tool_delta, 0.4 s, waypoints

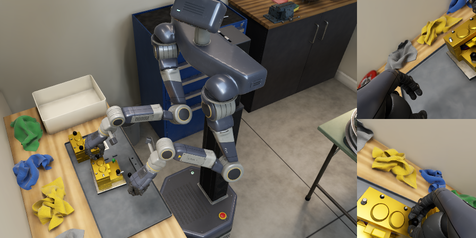R -367 1154 920, 0 100 0, -96 0 -27, 8, tips 15 34 124, 25 56 125, 6 59 126, -10 43 56, -22 42 51. L -155 1149 743, 0 100 0, 88 0 48, 28, tips 15 -25 124, 23 -68 126, 6 -68 126, -10 -40 66, -22 -39 60. Base. Camera 1272, 0 71 71, 100 0 0

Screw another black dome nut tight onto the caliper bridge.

R500501499500500563492t502516495i498491497m500491495r500499500l500500500 L500500500500500500501t500500500i500500500m500500500r500500500l500500500 B500500500
